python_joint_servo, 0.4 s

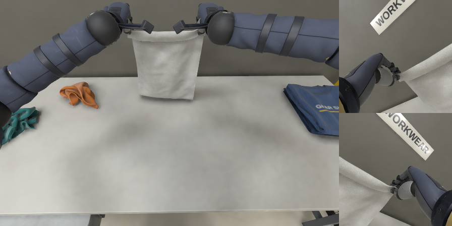R joints 107 31 -103 92 25 -57 88, 737 -109 1191, 66 1 -75, 75 1 66, 0, tips 15 37 124, 23 53 126, 1 52 127, -12 47 122, -27 49 109. L joints 81 34 -67 94 16 -65 63, 734 143 1193, 66 1 -75, -75 -1 -66, 0, tips 13 -39 124, 22 -51 126, 8 -51 126, -13 -47 121, -27 -49 110. Torso joints 707. Base. Head 0 48. Camera 129 0 1416, 67 0 -74, 0 -100 0
right.servo_j([1.866, 0.547, -1.801, 1.604, 0.437, -1.001, 1.540])
right.gripper.move(0.000)
right.move_thumb(0.015, 0.037, 0.124)
right.move_index(0.023, 0.053, 0.126)
right.move_middle(0.001, 0.052, 0.127)
right.move_ring(-0.012, 0.047, 0.122)
right.move_little(-0.027, 0.049, 0.109)
left.servo_j([1.416, 0.590, -1.161, 1.645, 0.286, -1.139, 1.098])
left.gripper.move(0.000)
left.move_thumb(0.013, -0.039, 0.124)
left.move_index(0.022, -0.051, 0.126)
left.move_middle(0.008, -0.051, 0.126)
left.move_ring(-0.013, -0.047, 0.121)
left.move_little(-0.027, -0.049, 0.110)
torso.move(0.707)
base.move(0.000, 0.000, 0.000)
head.move(0.000, 0.839)

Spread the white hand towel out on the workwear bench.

right.servo_j([1.873, 0.602, -1.818, 1.764, 0.538, -1.092, 1.538])
right.move_thumb(0.021, 0.076, 0.103)
right.move_index(0.018, 0.027, 0.113)
right.move_middle(0.005, 0.039, 0.119)
left.servo_j([1.370, 0.649, -1.155, 1.807, 0.373, -1.279, 1.106])
left.move_thumb(0.020, -0.077, 0.103)
left.move_index(0.018, -0.027, 0.114)
left.move_middle(0.005, -0.039, 0.119)
left.move_ring(-0.013, -0.047, 0.122)
left.move_little(-0.027, -0.048, 0.110)
